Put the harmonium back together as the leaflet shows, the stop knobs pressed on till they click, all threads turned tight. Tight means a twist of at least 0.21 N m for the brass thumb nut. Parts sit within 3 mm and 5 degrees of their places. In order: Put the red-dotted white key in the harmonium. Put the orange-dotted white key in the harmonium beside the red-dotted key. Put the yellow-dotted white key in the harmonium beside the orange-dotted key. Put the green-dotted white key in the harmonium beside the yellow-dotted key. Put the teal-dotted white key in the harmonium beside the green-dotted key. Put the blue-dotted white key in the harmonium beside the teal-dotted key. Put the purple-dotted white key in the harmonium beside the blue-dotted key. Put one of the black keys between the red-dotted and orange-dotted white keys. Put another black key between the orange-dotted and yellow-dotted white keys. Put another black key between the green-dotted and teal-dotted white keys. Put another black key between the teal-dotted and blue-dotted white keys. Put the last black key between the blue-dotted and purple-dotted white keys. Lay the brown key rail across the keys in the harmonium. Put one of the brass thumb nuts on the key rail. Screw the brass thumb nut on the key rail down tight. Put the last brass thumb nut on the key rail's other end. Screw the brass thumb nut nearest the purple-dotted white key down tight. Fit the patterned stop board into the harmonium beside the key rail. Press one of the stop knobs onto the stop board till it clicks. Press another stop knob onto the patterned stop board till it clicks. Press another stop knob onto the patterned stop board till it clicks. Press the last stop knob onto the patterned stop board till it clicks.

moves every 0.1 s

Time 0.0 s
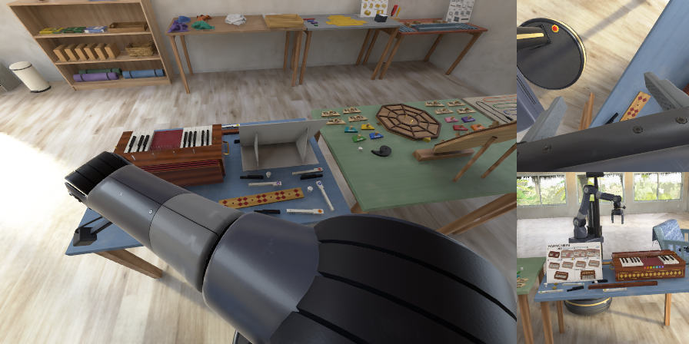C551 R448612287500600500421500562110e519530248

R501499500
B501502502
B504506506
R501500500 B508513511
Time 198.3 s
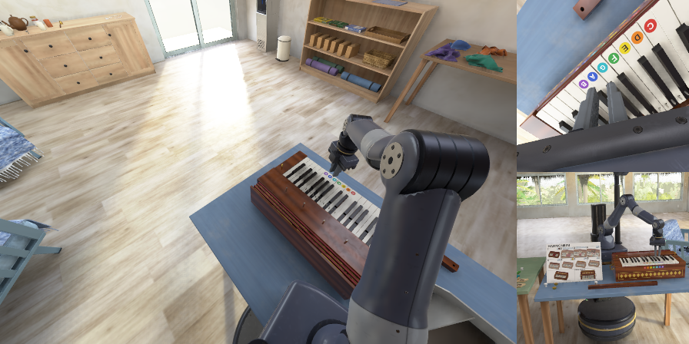C551 R580648367499600500523500403014e564549293

R529501509500521500500
R534504511500527500500
R536509513500532500500
R534514512500534499500
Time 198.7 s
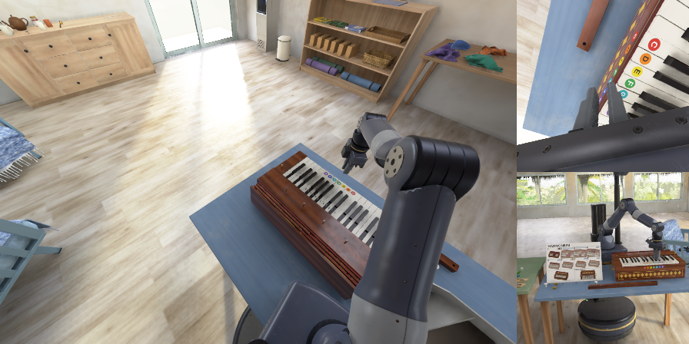C551 R595651373499600500480500402014e571556298

R530520510500534499500
R525524508500534500500
R519525506501531500500
R515523504501526499500
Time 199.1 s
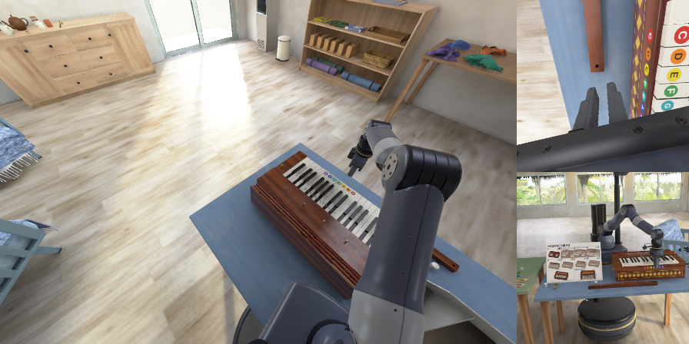C551 R604662376500600500437500423014e578567303

R510518503500520499500
R507515502500514500500
R505511501501509500500
hold
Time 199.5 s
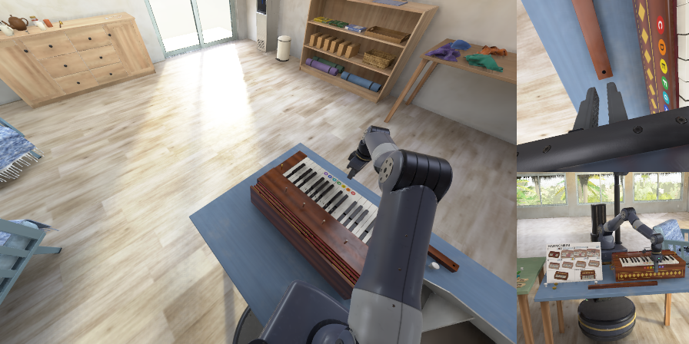C551 R607668377500600500423500436014e580572305

R501500499
R500499499500500500500
hold
hold
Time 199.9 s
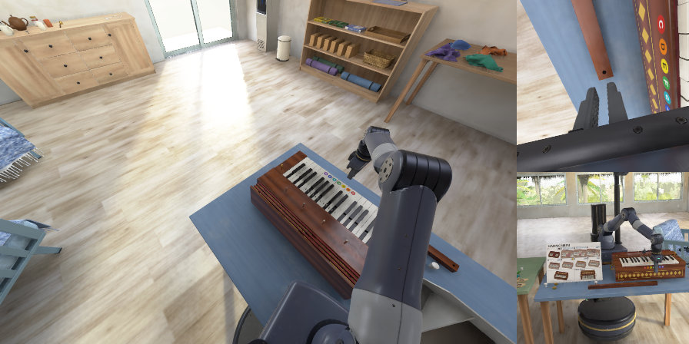C551 R607668377500600500423500436014e580573305

R505500493500500500536
R511503485
R518506477
R523509471
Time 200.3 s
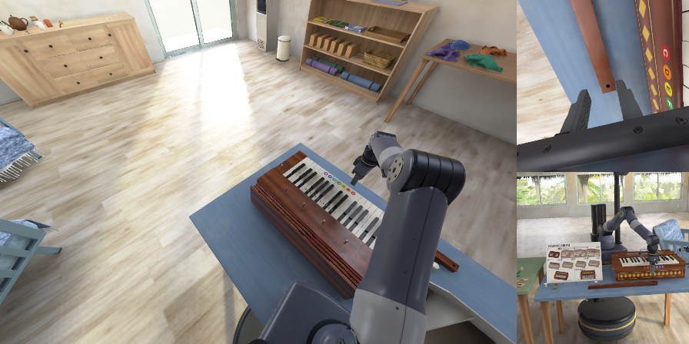C551 R613670371500600500423500436041e583570303

R528510465
R530511462
R531512461500499500500
R531512461
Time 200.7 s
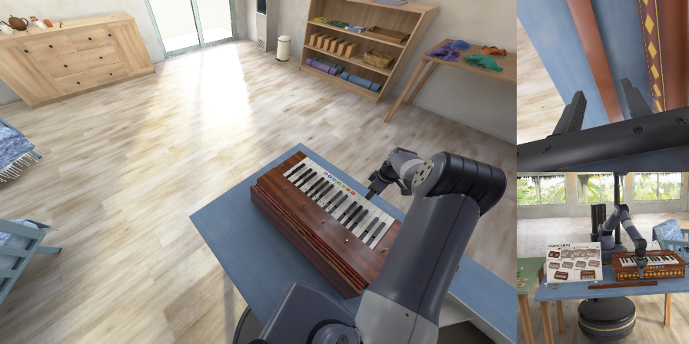C551 R626675355500600500424500436050e590566297

R531512462
R530512462
R529511463
R525510468
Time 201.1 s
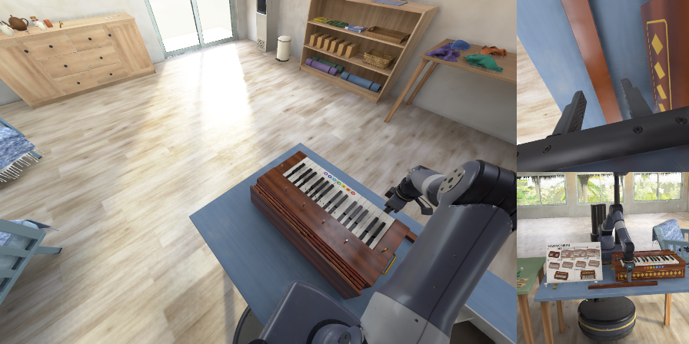C551 R639681339500600500424500436050e599565290

R521512474
R514515481
R508516490
R502514496
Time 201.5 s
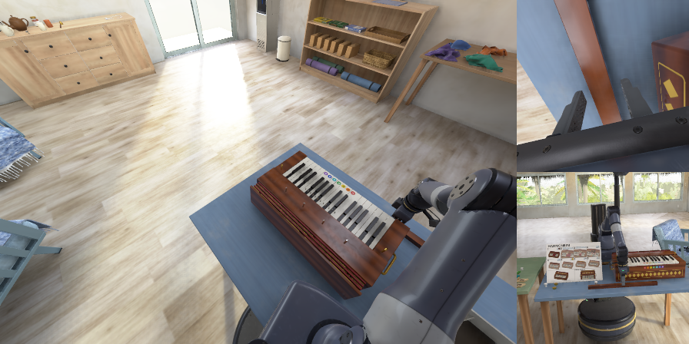C551 R644687333500600500424500435050e604568288

R500508499
R500502499
hold
hold
R499499499500500500460
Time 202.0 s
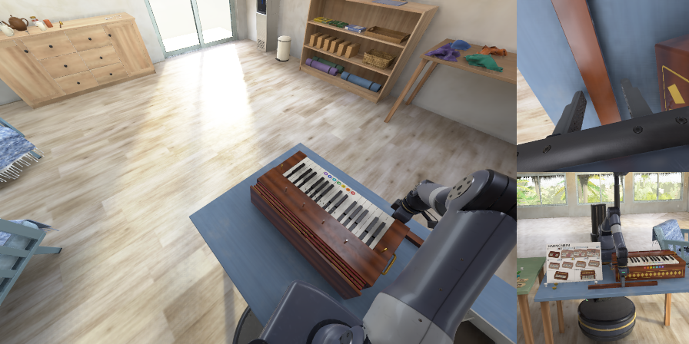C551 R644689332500600500424500436050e605569288

R499499499500500500460
R500499500500500500460
R500499500500500500461
hold
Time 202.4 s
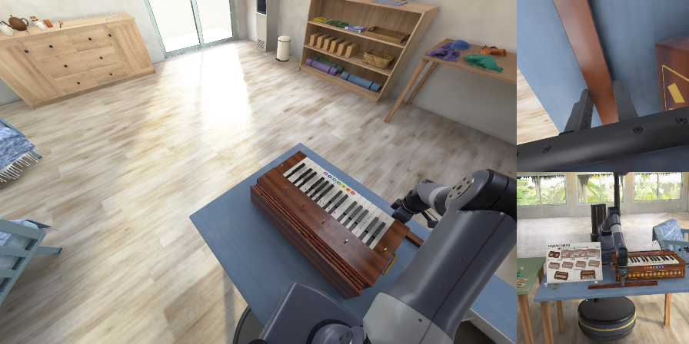C551 R644689333500600500424500436030e605569288

hold
R499498499
R499490499
R500480499
R499472499
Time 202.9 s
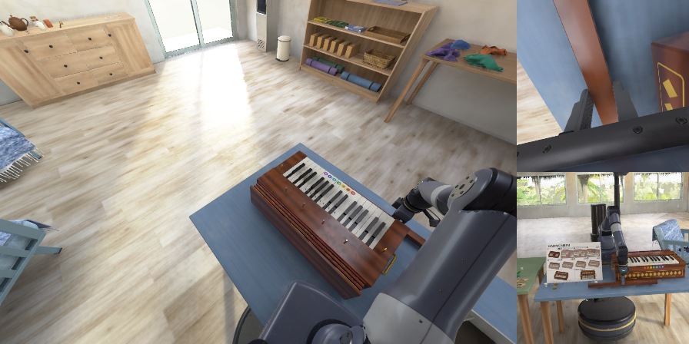C551 R644685332500600500424500436030e604566287

R496467499
R493462499
R490457500
R487450500
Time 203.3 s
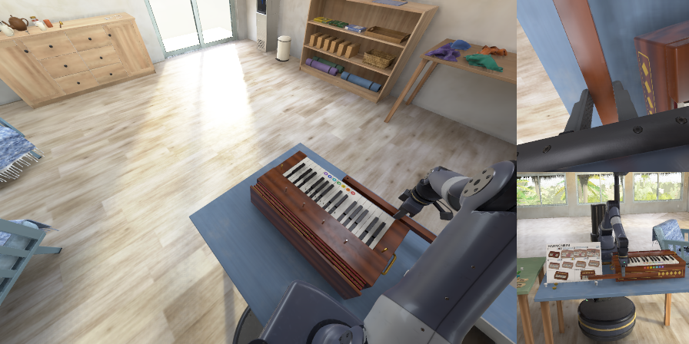C551 R641669333500600500424500436030e598556283

R484445500
R477443500
R468447501
R456458502
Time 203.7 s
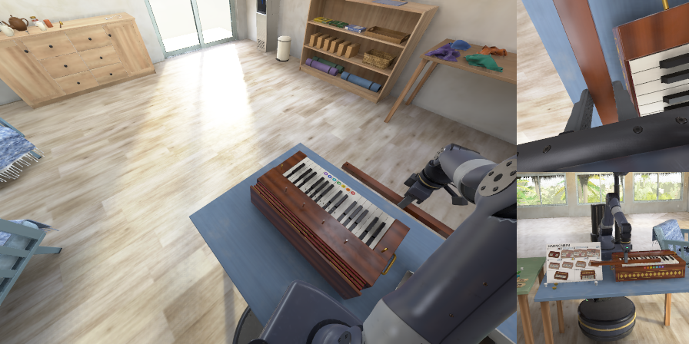C551 R632646333500600500423500436030e587543276

R447469502
R442483502
R438492503
R440497503
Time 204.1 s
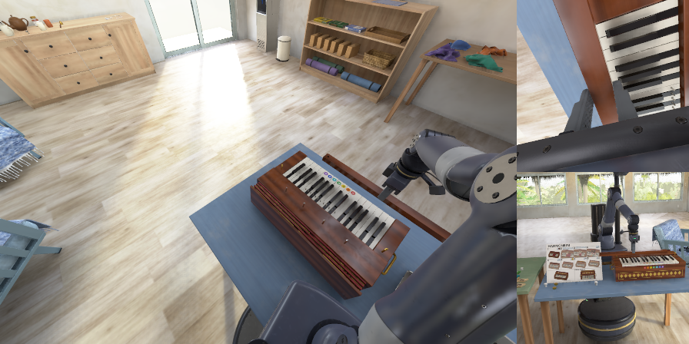C551 R607637334501600500423500436030e573535270

R445498503
R454499502
R465500501
R471500501
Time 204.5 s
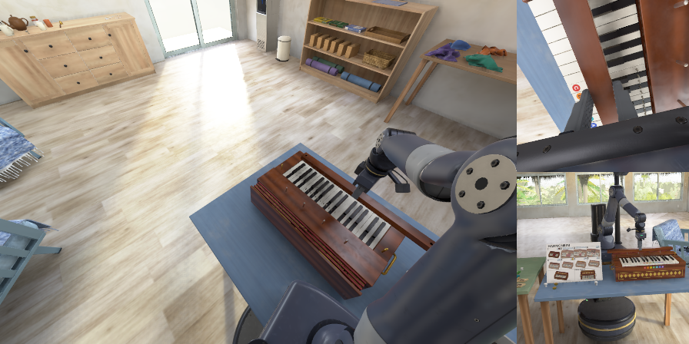C551 R587637336500600500423500436030e564532268

R474499501
R475499501
R475499500
R475500501
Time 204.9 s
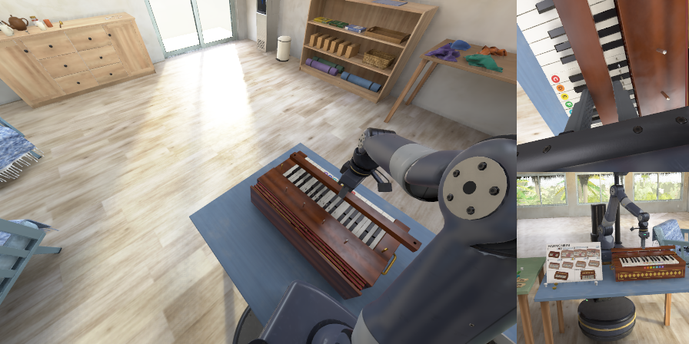C551 R576637336500600500423500436030e560531268

R476501501
R479505500500500501500
R482509500
R489513500
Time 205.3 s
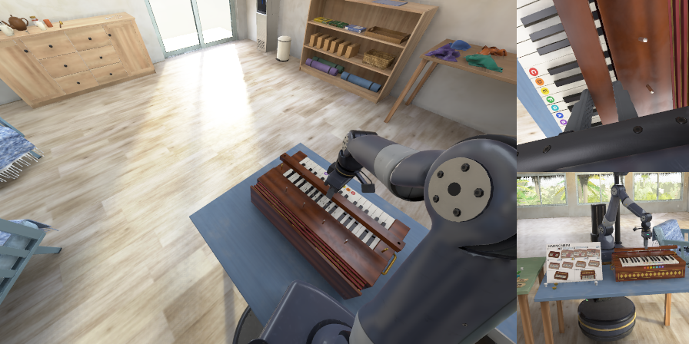C551 R567640337500600499423499436030e557531269

R496514500
R500510498
hold
hold
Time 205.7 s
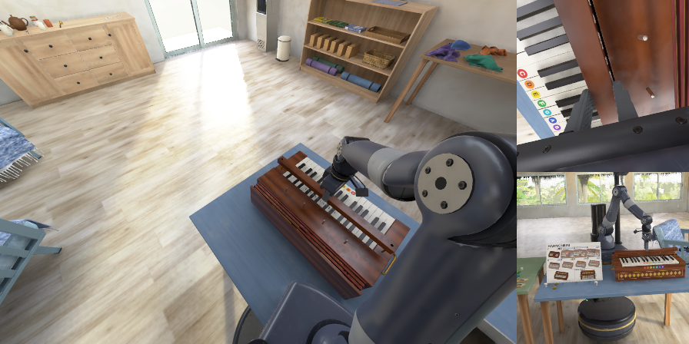C551 R565644337500600500423499436030e557532271

hold
R501500499
R502502499
R503504499
R503504499
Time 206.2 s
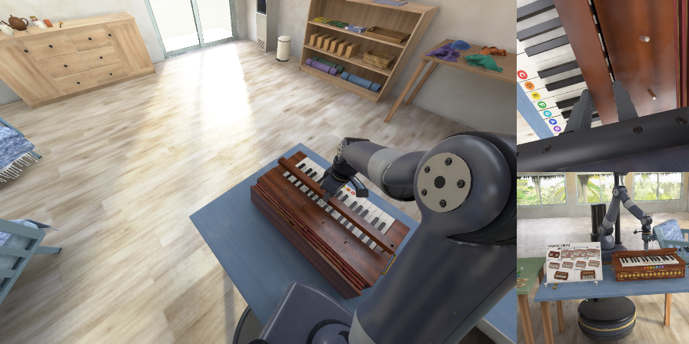C551 R566645337500600500424499436030e557533272

R502504499
R501504499
R500504499
R500504499
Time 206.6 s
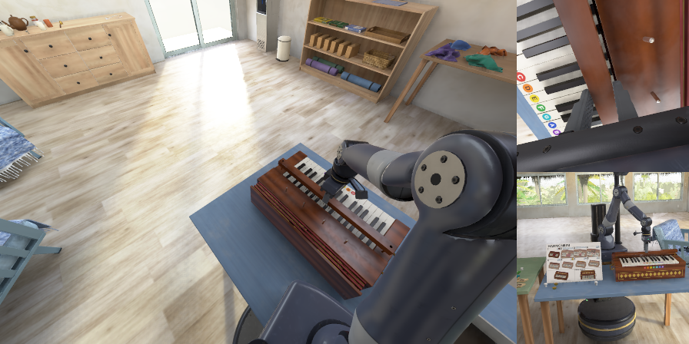C551 R566648337499600500424499436030e558533273

R500504499
R500504499
R500504499
R501504499
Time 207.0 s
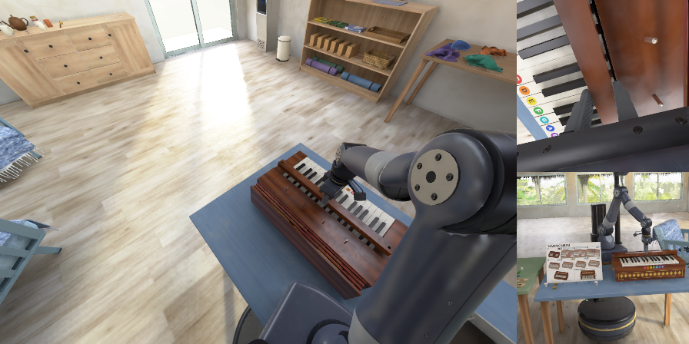C551 R566650337500600500424499436030e558534274

R501505499
R500505499
R500504499
R500504499
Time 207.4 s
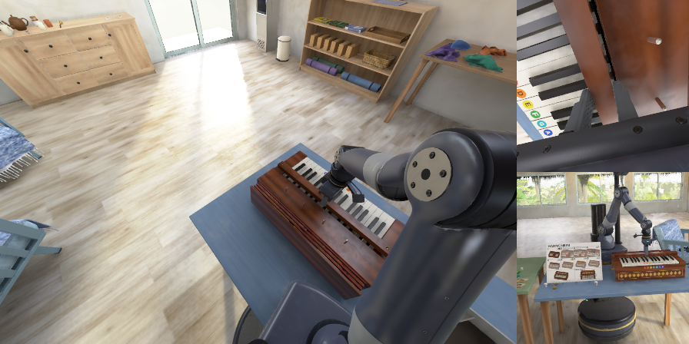C551 R566653337500600500424499436030e558535276

R501504499
R501504499
R500504499
R500504499
